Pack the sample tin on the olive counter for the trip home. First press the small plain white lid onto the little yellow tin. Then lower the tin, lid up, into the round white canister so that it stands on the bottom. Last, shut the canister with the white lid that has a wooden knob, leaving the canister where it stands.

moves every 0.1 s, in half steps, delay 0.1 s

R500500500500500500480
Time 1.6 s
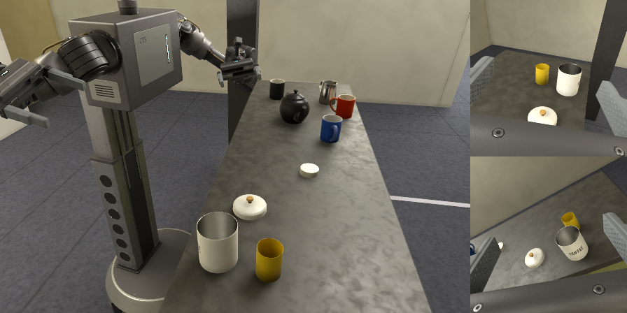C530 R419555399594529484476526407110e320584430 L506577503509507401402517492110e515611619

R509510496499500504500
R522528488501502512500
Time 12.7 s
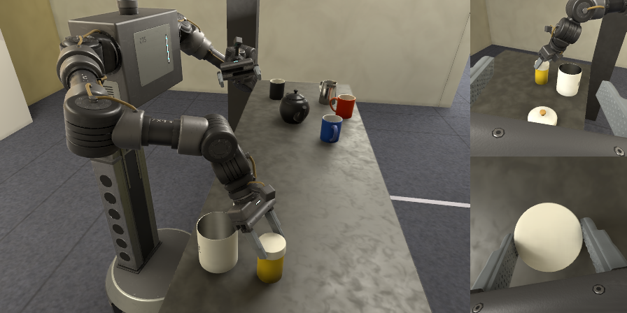C530 R522638384542585469440500420066e435562393 L506577503509507401402517492110e515611619

R498514500503500505500
R498514499
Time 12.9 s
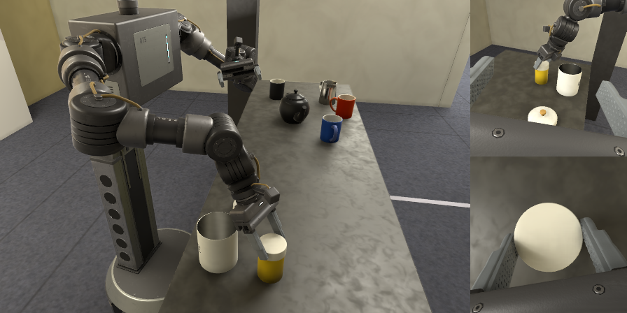C530 R522639384540587471440501420066e436563393 L506577503509507401402517492110e515611619

R500512500
R500512500
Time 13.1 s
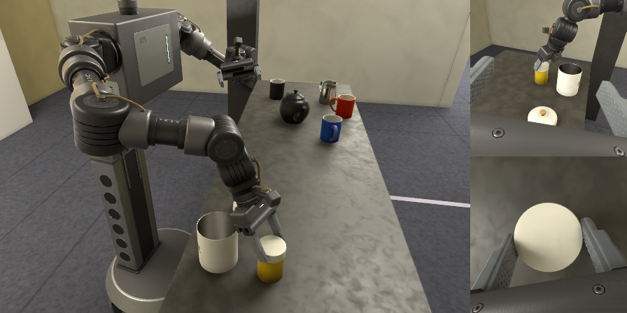C530 R522641384539587471440501420066e436563393 L506577502509507401402517492110e515611619

hold
hold
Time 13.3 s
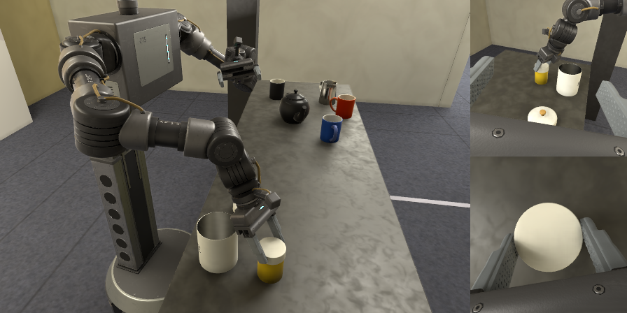C530 R522641384539587471440501420066e436564393 L506577503509507401402517492110e515611619

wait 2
R500502500500500500510
R500502500500500500509
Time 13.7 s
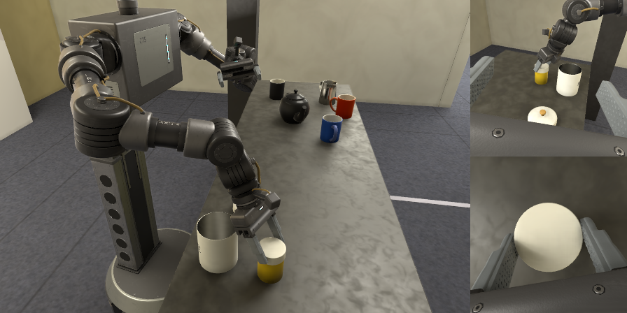C530 R522641384540587471440501420066e436564393 L506577503509507401402517492110e515611619

hold
hold
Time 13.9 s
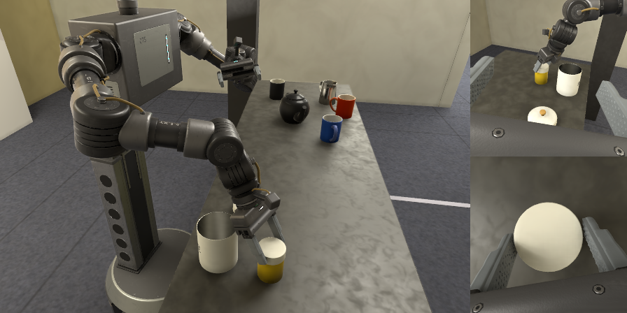C530 R522642384539587471440501420075e436564393 L506577503509507401402517492110e515611619

R500494500502500501500
R500484500504500507500
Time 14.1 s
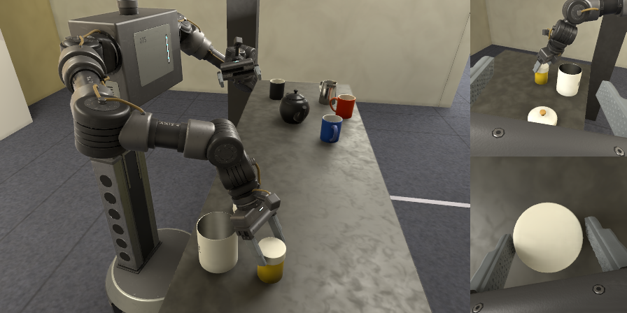C530 R522641384539588472440501420075e436564393 L506577502509507401402517492110e515611619

R500476500509500512500
R500472502513500517500
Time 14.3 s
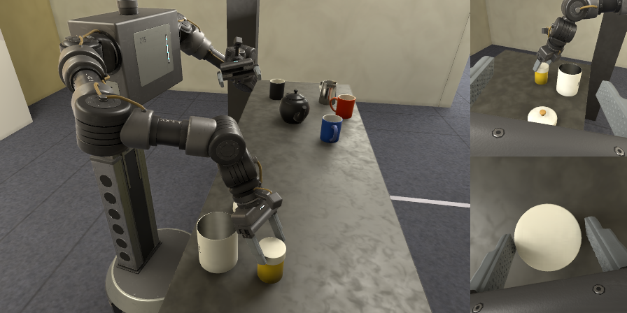C530 R522638384534591475440501420075e439562394 L506577503509507401402517492110e515611619

R499476502516500521500
R500484502516500523500
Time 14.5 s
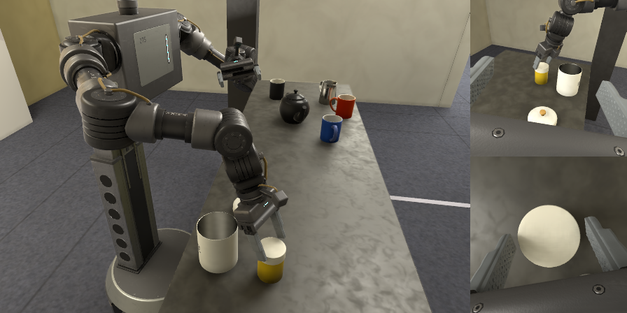C530 R522636384529593479440501420075e443559396 L506577503509507401402517492110e515611619

R498494500516500523471
R498500500517500525500
